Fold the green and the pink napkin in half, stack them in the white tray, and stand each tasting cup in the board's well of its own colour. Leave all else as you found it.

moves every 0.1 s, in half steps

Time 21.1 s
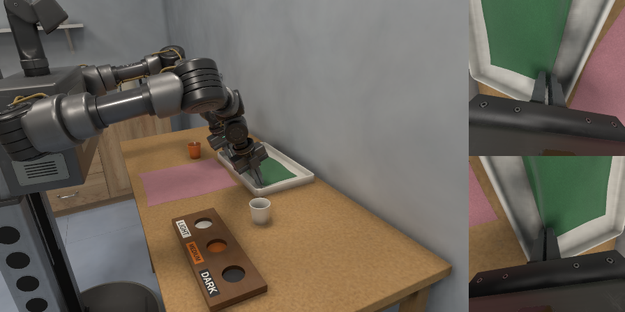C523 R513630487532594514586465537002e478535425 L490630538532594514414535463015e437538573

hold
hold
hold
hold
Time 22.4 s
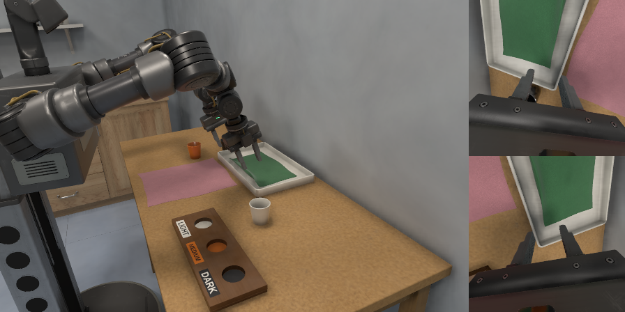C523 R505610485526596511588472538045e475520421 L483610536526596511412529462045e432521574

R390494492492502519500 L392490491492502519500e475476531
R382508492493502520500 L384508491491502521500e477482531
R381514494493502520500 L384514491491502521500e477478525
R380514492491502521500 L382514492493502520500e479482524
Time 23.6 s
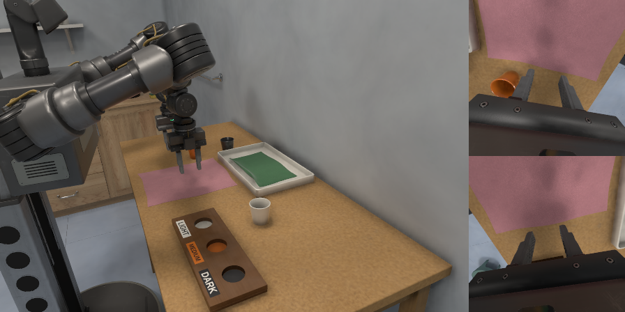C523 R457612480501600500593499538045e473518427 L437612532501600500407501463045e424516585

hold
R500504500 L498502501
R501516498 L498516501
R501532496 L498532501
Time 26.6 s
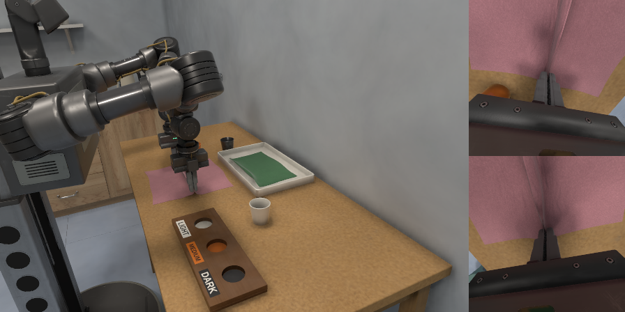C523 R458628480500600500592500538002e476530429 L436628532500600500408500462003e429529584

R509408504e485432481 L511406503
R522398507e478424481 L521398509
R537394515e475424484 L537396515
R549394520e472428489 L549394520
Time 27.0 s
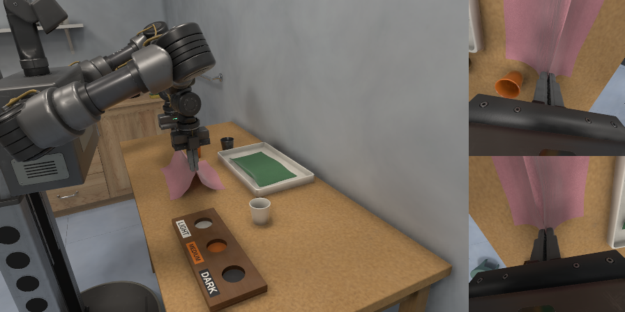C523 R461609481500600500592500538002e472516425 L440609533500600500408500462003e422514586

R556394523 L557394522
R557396522e462428506 L560396524
R566398524e454424514 L566400522e466432480
R574408524501500498500e458436521 L572408522501500496500e472430464
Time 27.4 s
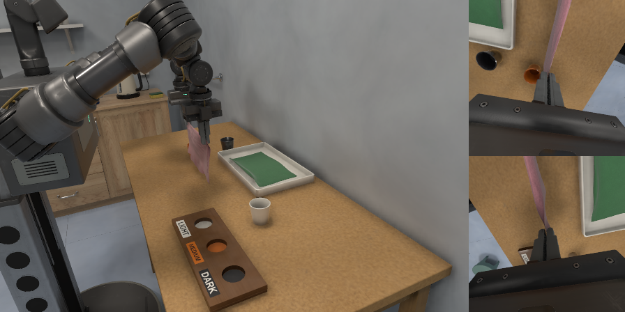C523 R473589486500600500592500538002e465502426 L451589538500600500408500462003e415502585

R591428524504500491500 L589428522504500491500e490448455
R607454522505500486500 L605452522507500488500e512476451
R622478522506500484500 L622478522508498483500e530498449
R629496520508500481500 L627496520508498481500e538510447
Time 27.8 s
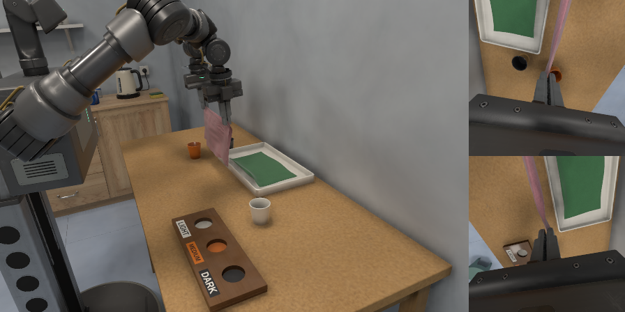C523 R492578490507600503592493538002e461497432 L470577542507600503408507462003e416495576

R629504520507498480500 L627504520508498481500e542522448
R627506518507498480500 L625504519509500481500e546532449
R627504520507500480500 L625504519509500479500e548536446
R627504518507500480500 L625506519509500479500e546538440
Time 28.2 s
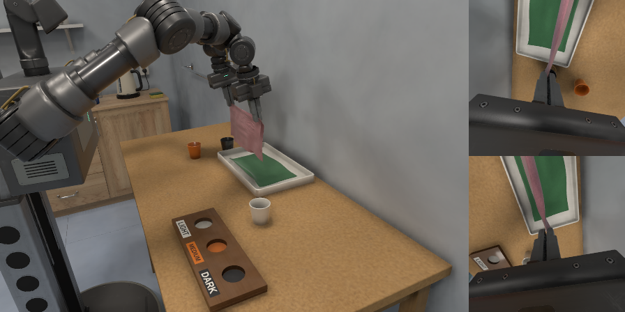C523 R516578494518598508590480538002e462503441 L494577546518598508410520462003e425500566

R621506520507500480500 L621506518507498480500
R612506516508500481500 L610506517508498481500
R588506514507500486500 L586504513507498486500
R562504509503500489500e502556547 L560504509506500490500
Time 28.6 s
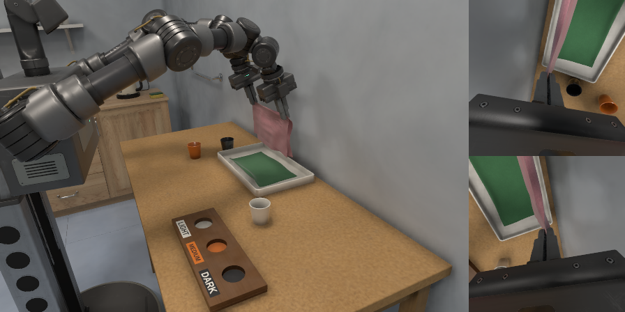C523 R537578498529595513587469537002e463515452 L515578550529595512413531462003e433508554

R533502506e501536529 L532502504502500493500
Re501518512
hold
hold
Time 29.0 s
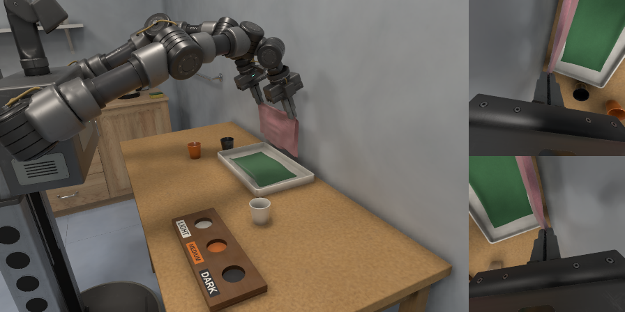C523 R541578499531594513586466537002e463520456 L519578551531594513414534463003e435510551

hold
hold
hold
hold
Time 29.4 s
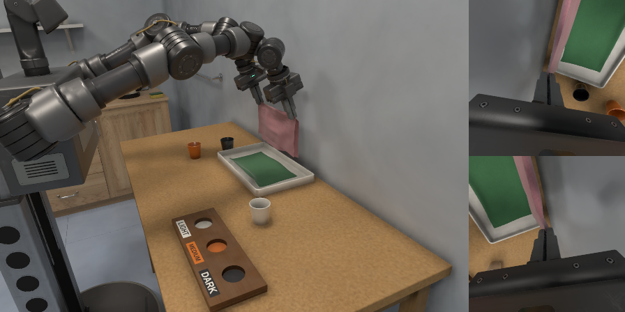C523 R541578499531594513586466537002e463520456 L519578551531594513414534463003e435510551

hold
hold
hold
hold
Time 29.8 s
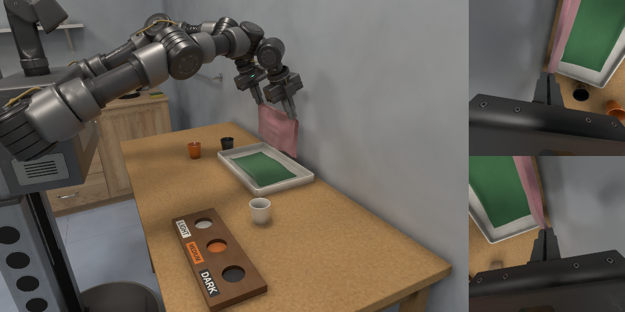C523 R541578499531594513586466537002e463520456 L519578551531594513414534463003e435510551

hold
hold
hold
hold
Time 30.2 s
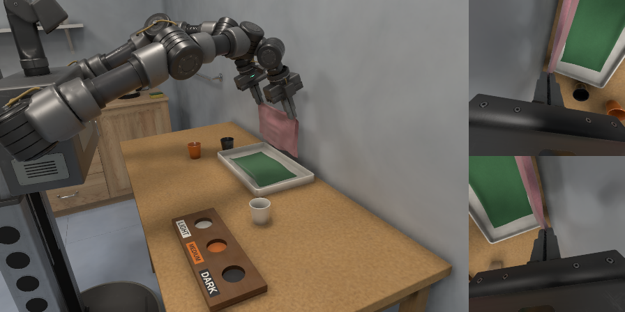C523 R541578499531594513586466537002e463520456 L519578551531594513414534463003e435510551

hold
hold
R500516500 L500516500e506516507
R502536501 L502536501e512530513
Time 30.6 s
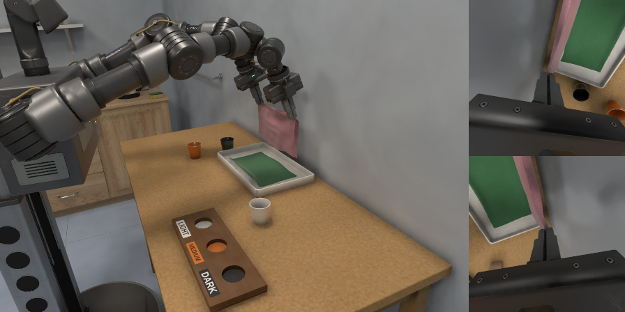C523 R541579499532594513586466537002e463520456 L519579550532594513414534463003e435511552

R504562501 L505564503
R507578502 L505580503
R498590499 L498588499
R486586493e529534459 L488584495
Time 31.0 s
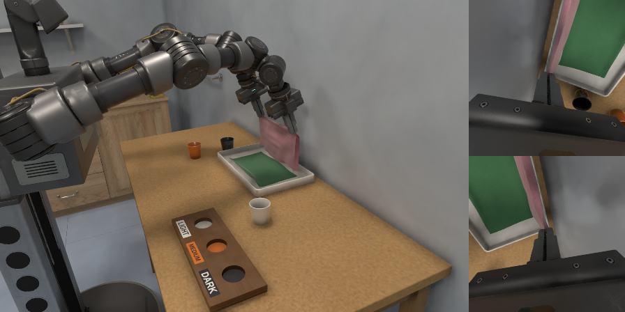C523 R542593499531594513587466537002e467526454 L520593551531594513414534463003e438519556

R467574486e533516436 L468574488
R453566479e532504423 L453566479
R444558477 L444560475
R440556476 L442558476
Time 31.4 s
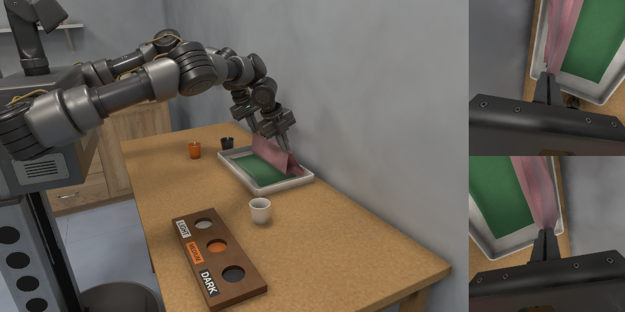C523 R534607496532594513586466537002e473528441 L512607547532594514414534463003e437524563

R440558476 L441558478
R443558478 L443558478
R444560477 L443560478
R444558477 L444556477
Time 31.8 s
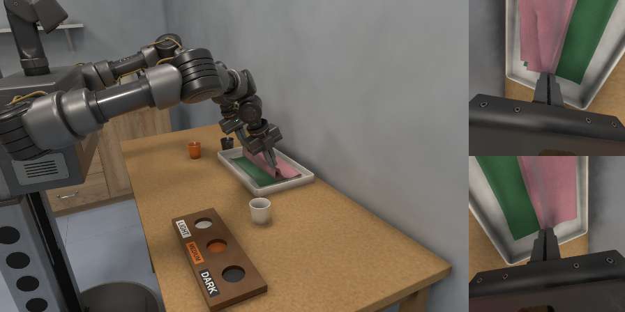C523 R523618491532594513586465537002e476531430 L501618543532594514414535463003e437528569

R449552478 L449550478e502520508
R454542481 L456542481e502514501
R465530486 L465532486
R475520490 L473522491
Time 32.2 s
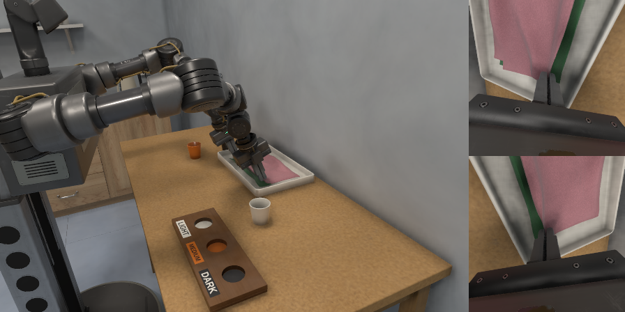C523 R514627487532594513586466537002e478535425 L492627539532594514414534463003e437531570

R486510495 L484512496
R493504498 L493504498
hold
hold
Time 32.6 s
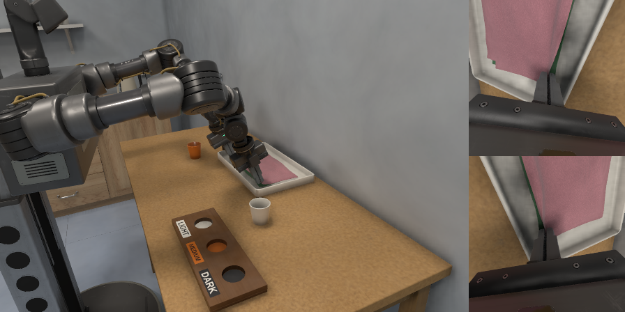C523 R513628487532594513586466537002e478536424 L490628538531594513414534463003e437532571

hold
R500500500
R500500500500500500518 L500500500500500500518
hold
hold
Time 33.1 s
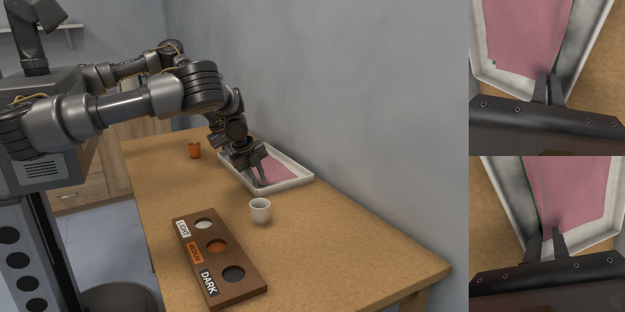C523 R513628487531594513586466537020e478536424 L491628538531594513414534463013e437532571

hold
hold
hold
R498490499 L498490499
R493474496e496474493 L493476498
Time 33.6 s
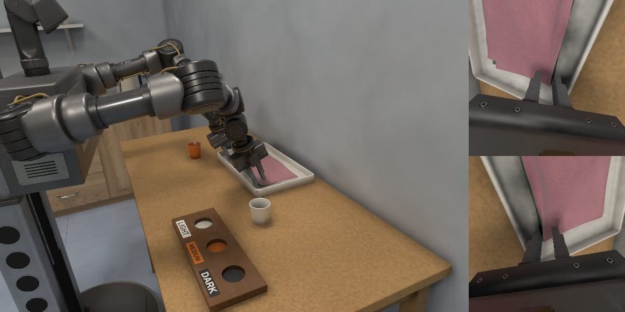C523 R513627486531594513586466537020e478536424 L490627538531594513414534463021e437532571

R488452495500500500517 L489456497500500500513
R484436494501500502500 L484442496
R486430495499500504540 L486436495499500502537
R492434492498500507540 L491438496499500504500
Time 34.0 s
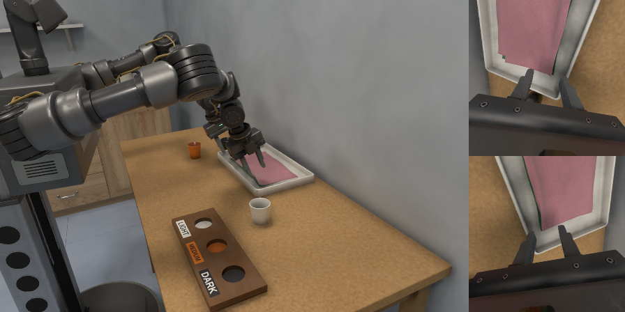C523 R510615485530594513587467537048e477527421 L488617537531594513414533463054e435525572

R495444472494500510540 L482444503496500509537
R497456441493500514530 L462452514495500514500
R497476408492500519500e493474436 L437466529492500519511e466466544
R497494387493500520500 L414486541493500520500
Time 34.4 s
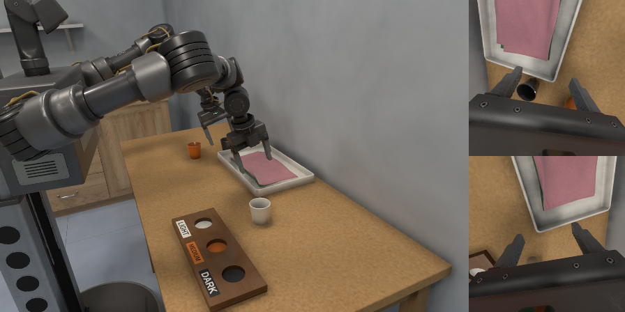C523 R510608473521597509590477538085e475521414 L480608541522597509411524462085e430518576

R499510376491500521500 L402506551492500523500
R500514374491500521500 L396514554492500523500
R500514380491500519500 L400516553491500521500
R499512386492500519500e490500439 L405514550491500521500
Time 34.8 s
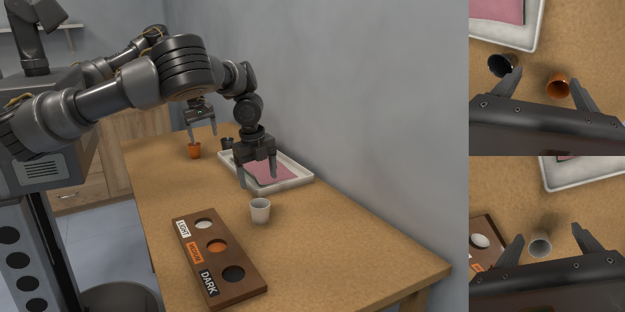C523 R510611449508600503592492539085e475521399 L460611550509600503409509461085e421518591

R499510403494500516500 L421512539492500519500
R499506426495500512500 L440508530495500514500
R500504454496500507500 L463506518498500509500
hold
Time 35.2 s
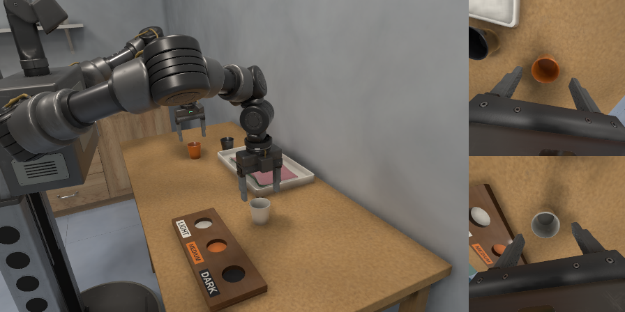C523 R510612436500600500592500539085e473522391 L449612555501600500408501461085e414520600

hold
R500500500 L500500500
hold
R500502500 L500502500
R498514501 L501514502
R497528503 L503528505e506512500
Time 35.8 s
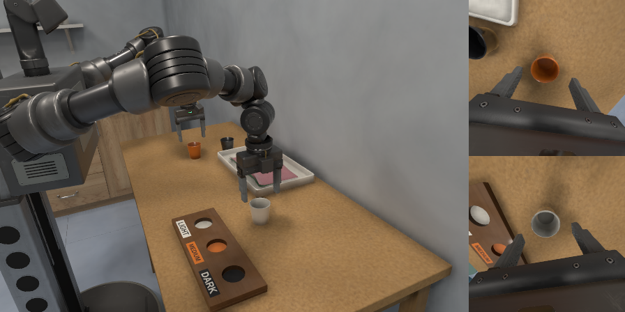C523 R510613436500600500592500539085e473522391 L449613556500600500408500461085e414520600

R495546503 L503544505
R497554503 L503552503
R498552501 L502552501
R500538500 L502538501
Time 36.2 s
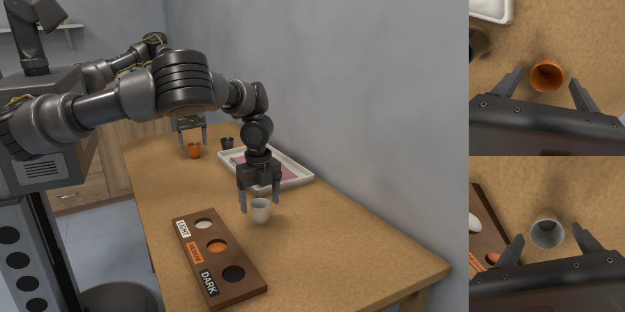C523 R509622436500600500592500539085e475528391 L450622556500600500408500461085e417526600

R500520500 L500520500
hold
hold
R500498500500500500462 L498500501500500500462
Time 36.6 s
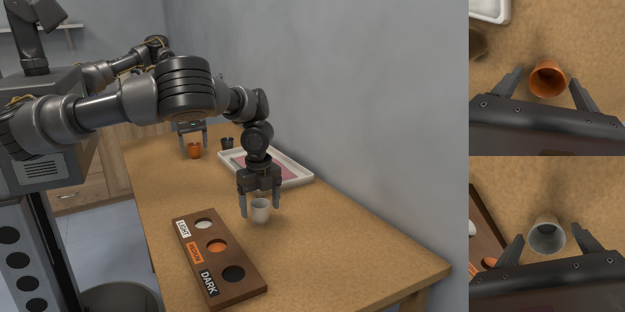C523 R509625436500600500592500539085e476530392 L450625556500600500408500461085e417528600

hold
L500500500
hold
hold
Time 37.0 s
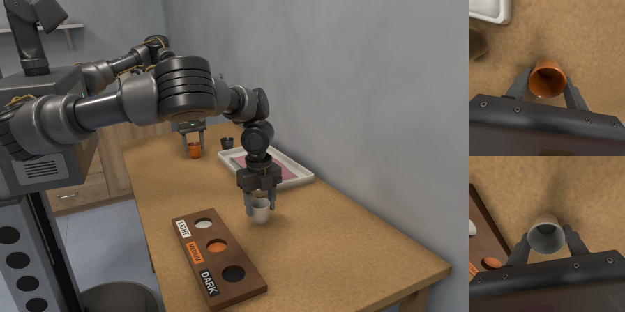C523 R509625436500600500592500539057e476530392 L450625557500600500408500461058e417528600

hold
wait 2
R500484500 L500486500
R500464500 L500470500
R498434501 L500446500
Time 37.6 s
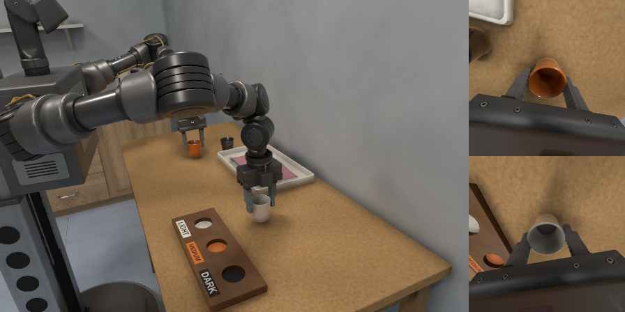C523 R510621436500600500592500539057e475528391 L450621556500600500408500461057e417526600

R494416500e482446496 L498432501
R477410498e478440487 L498424501e479446497
R451422496e474446474 L498428501e478448495
R422450494e474464457 L500440500
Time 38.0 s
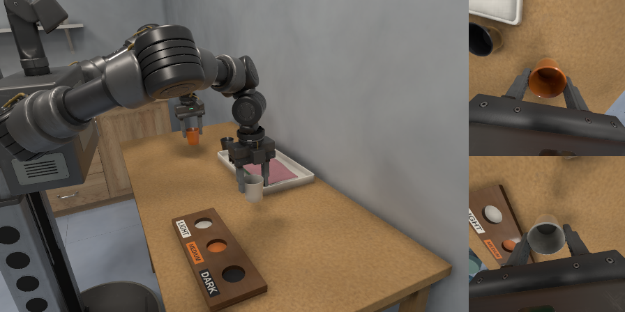C523 R504605436501600500592499539057e471518388 L450608557500600500408500460057e413517600

R400482491e477484452 L499458498
R390500490e479494452 L502476499
R390504490e481496458 L500492500
R395502492e485496467
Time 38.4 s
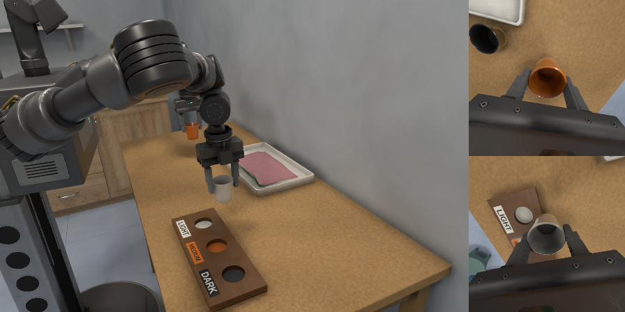C523 R483604434501600500592499539057e467515379 L450603556500600500408500461057e411514599

R405502494e488494478
R426502495
R445504496
R470502497
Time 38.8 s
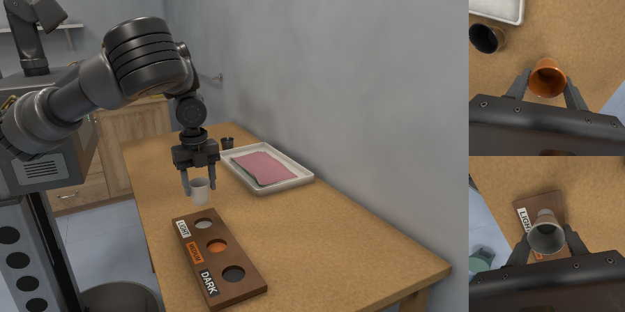C523 R470605432501600500592499539057e465514375 L450604556500600500408500461057e411514599

hold
hold
hold
R501516498
R503532495
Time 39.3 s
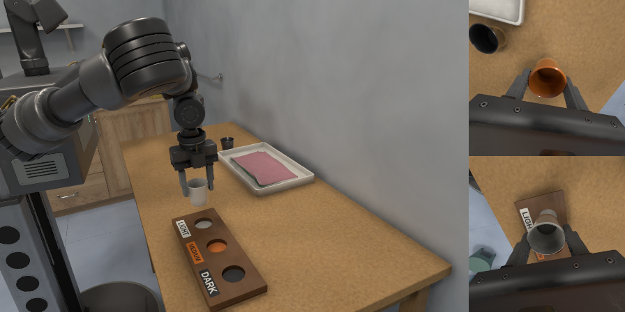C523 R469605432500600500592500539057e465515375 L450604557500600500408500461057e411514599

R504552491
R504558491
R502556493
R501544498
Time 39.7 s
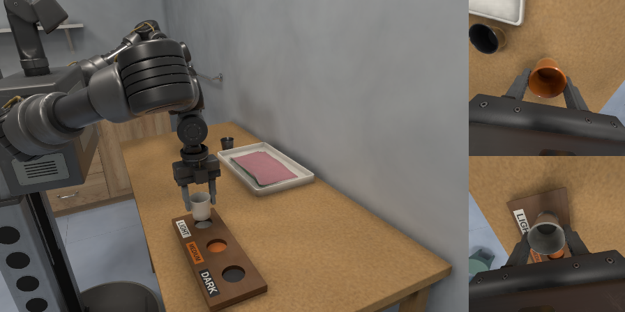C523 R470616431500600500592500539057e468522375 L450604556500600500408500461057e411514599

R500532500
R500526500
R500522500
R499518498
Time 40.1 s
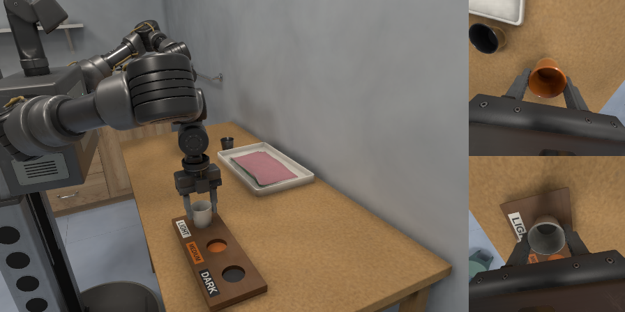C523 R470622431500600500592500539057e470527376 L450604557500600500408500461057e411514599

R498510501
hold
R498502501
hold
hold
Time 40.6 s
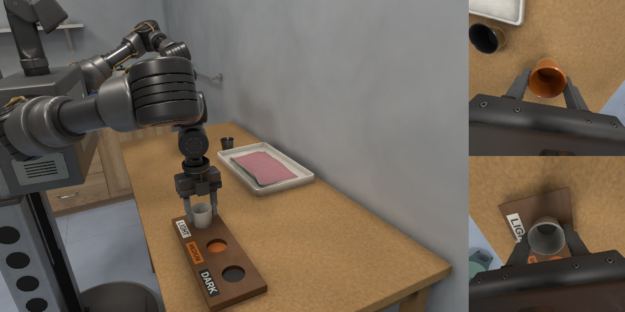C523 R470623431500600500592500540057e470528376 L450604557500600500408500461057e411514599

R498502501500500500519
hold
hold
hold
L500498500
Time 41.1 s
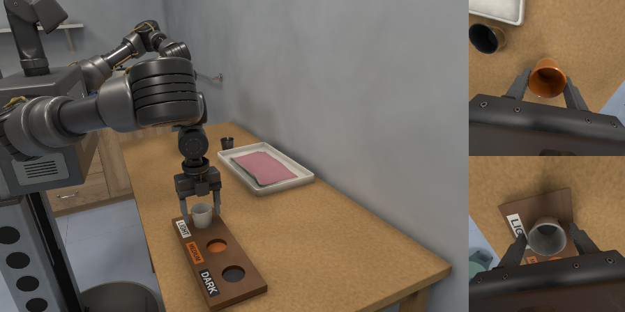C523 R470623431500600500592500540076e470528376 L450604557500600500408500461057e411514599

hold
R500490500
R500472500e491472498
R503446503
R507422513
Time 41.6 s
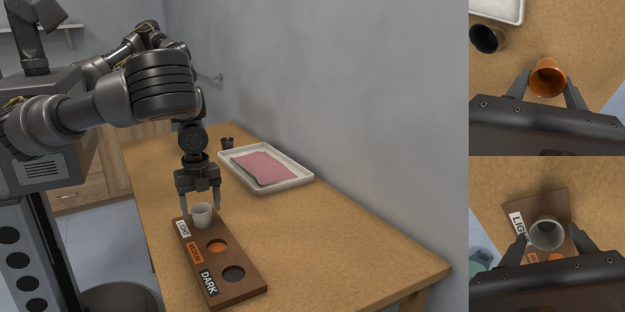C523 R470618431500600500592500539076e469523376 L450604556500600500408500461057e411514599

R518426537
R537456569
R550488596501500502503
R557504607
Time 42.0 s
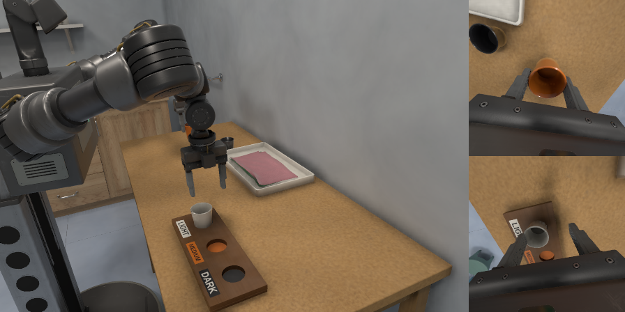C523 R476609442500600500592500540076e470517386 L450603556500600501408500460057e411514599

R557506607500500500504e527502611
R556506605e519502613
R556506605
R555508606
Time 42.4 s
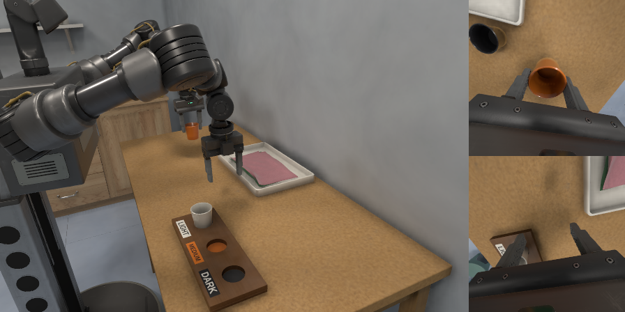C523 R487610463500600500592501539080e474518408 L450604556500600501408500461057e411514599

R557508607501500498503
R557508607
R556508603
R552506596500500500500
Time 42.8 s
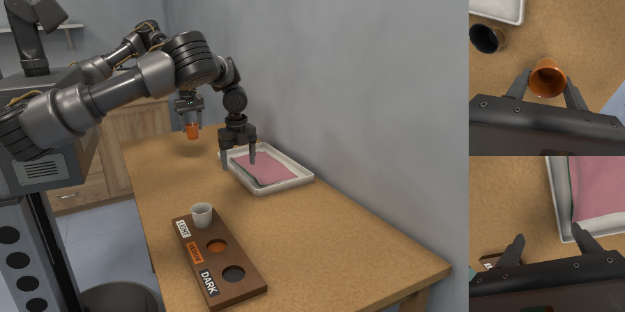C523 R497611484500600500592500540083e474522430 L450604557500600500408500461057e411514599

R544504581
R533504562
R522502538501500498503
hold
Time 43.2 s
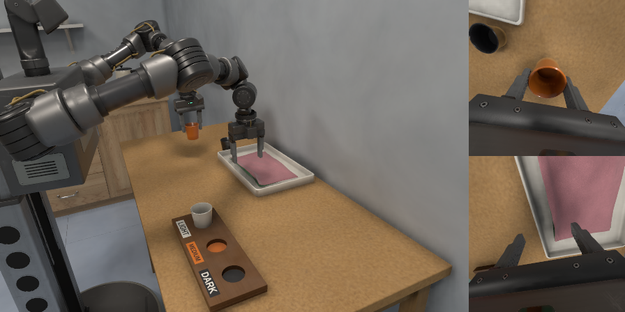C523 R504612497499600500592501540083e470526447 L450604557500600500408500461057e411514599

hold
hold
R500500500
hold
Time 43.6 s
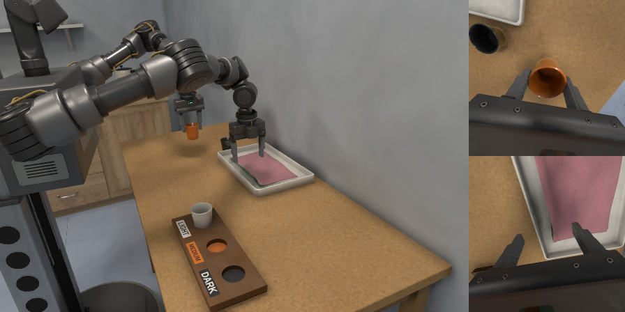C523 R504612497500600500592500540086e470527447 L450603556500600500408500461057e411514599

hold
hold
B500500501
B501500508
B503500522
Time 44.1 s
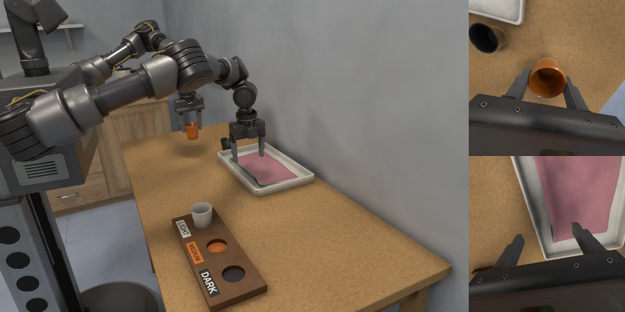C523 R504612498500600501592500540086e470527448 L450603557500600501408500460057e411514600

R499500502 L499500502 B505500539
R498500507 B506500554
L497500505 B507500565
B508501570
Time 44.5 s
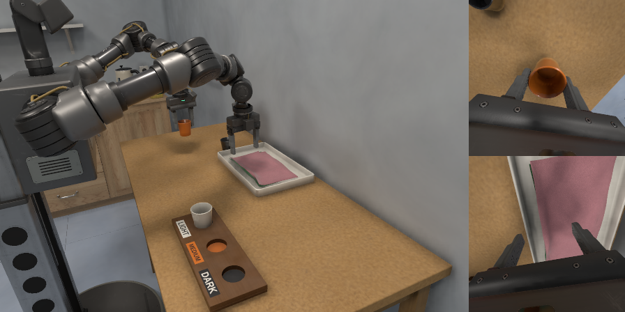C523 R501612521500600501585500553086e474527467 L438604571500600500415500447057e393514608

R498498501 B509501572
B509501570
L500500500 B508500563
B506500554
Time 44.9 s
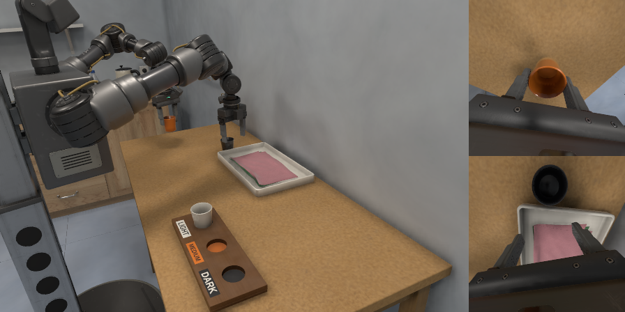C523 R490612552500600500573500569086e475527493 L419604588500600500427500431057e368514615

B505500542
R501498496 L501498496 B503500526
hold
R505500495500500500500 L505498497
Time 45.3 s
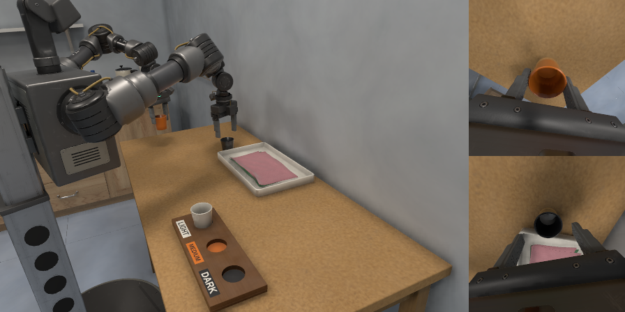C523 R484612564500600500566500575086e474527504 L410604594500600500434500425057e357514616

hold
R501500498
L498500501
hold
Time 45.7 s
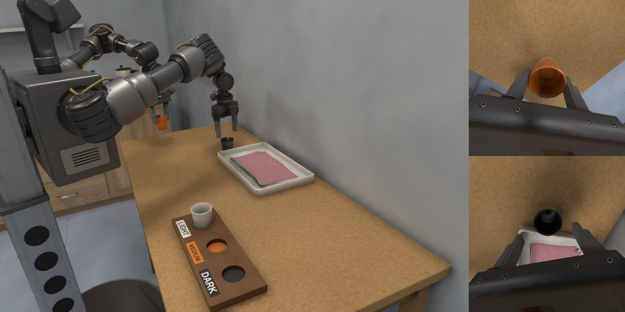C523 R485612563500600500567500575086e474527503 L411604594500600500433500425057e357514616

hold
R501512502
R500528506
R498546509
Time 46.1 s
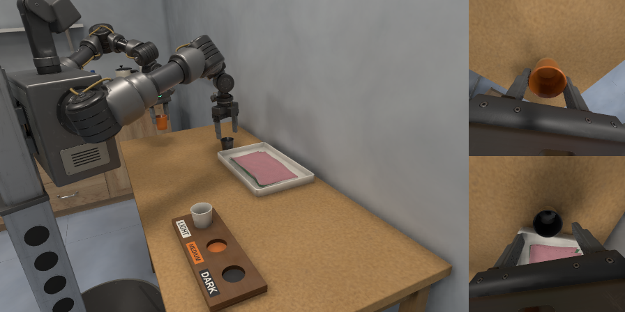C523 R485614563500600500567500575086e474528504 L411603593500600500433500425057e357514616

R498556507
R499550502
R500540500
R502520499
